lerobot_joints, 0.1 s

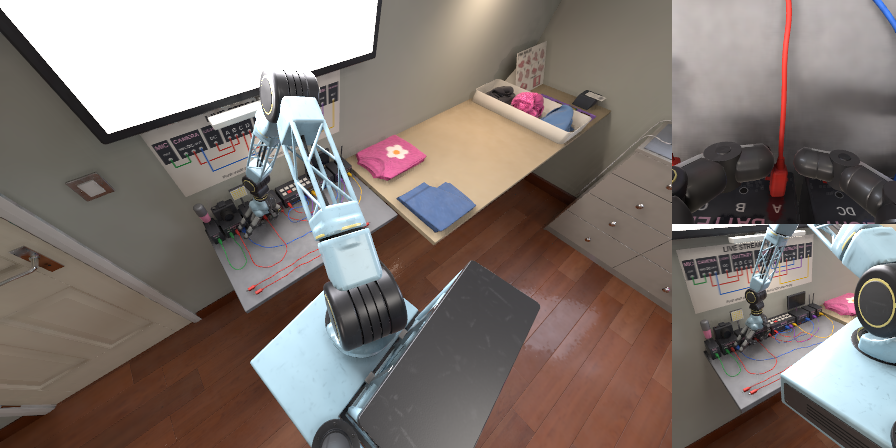R joints 27 61 19 98 -34 24 -69, 726 -130 31, 5 4 -100, 12 99 5, 14, tips 0 -20 158, 30 125 157, 0 18 160, -30 124 157. Torso joints 633. Base. Camera -9 151 995, 41 -42 -81, -72 -69 0
{"j1.pos": 26.6, "j2.pos": 60.8, "j3.pos": 19.0, "j4.pos": 98.4, "j5.pos": -34.3, "j6.pos": 24.0, "j7.pos": -68.6, "grip.pos": 9, "thumb_x.pos": 0.0, "thumb_y.pos": -20.0, "thumb_z.pos": 157.9, "index_x.pos": 30.3, "index_y.pos": 124.8, "index_z.pos": 157.0, "middle_x.pos": 0.0, "middle_y.pos": 17.7, "middle_z.pos": 160.2, "ring_x.pos": -30.3, "ring_y.pos": 124.4, "ring_z.pos": 157.1, "t1.pos": 633.1, "forward.pos": 0.0, "left.pos": 0.0, "turn_left.pos": 0.0}

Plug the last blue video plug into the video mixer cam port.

{"j1.pos": 26.6, "j2.pos": 60.4, "j3.pos": 19.0, "j4.pos": 98.8, "j5.pos": -34.3, "j6.pos": 23.9, "j7.pos": -68.5, "grip.pos": 8, "thumb_x.pos": 0.0, "thumb_y.pos": -19.3, "thumb_z.pos": 158.1, "index_x.pos": 30.3, "index_y.pos": 124.7, "index_z.pos": 157.1, "middle_x.pos": 0.0, "middle_y.pos": 17.0, "middle_z.pos": 160.3, "ring_x.pos": -30.3, "ring_y.pos": 124.3, "ring_z.pos": 157.2, "t1.pos": 633.2, "forward.pos": 0.1, "left.pos": 0.0, "turn_left.pos": 0.0}
